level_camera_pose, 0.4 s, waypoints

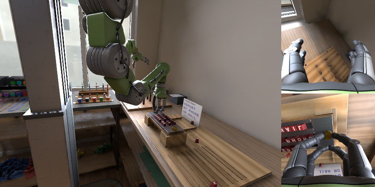R 129 323 768, 0 100 0, -26 0 97, 18, tips 18 -17 146, 18 17 146, -18 6 142, -18 -5 142. L 7 74 1282, 36 62 70, 93 -26 -25, 126, tips 18 74 147, 18 -74 147, -18 -74 147, -18 74 147. Base. Camera 425, 1 27 96, 100 -5 0
R532581442500600500474500597018t500500500i500500500m500500500r500500500 L502518570536562570593474475126t500500500i500500500m500500500r500500500 B500500500

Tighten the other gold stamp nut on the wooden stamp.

R532581440500600500524500597004t500518492i500475488m500488494r500513493
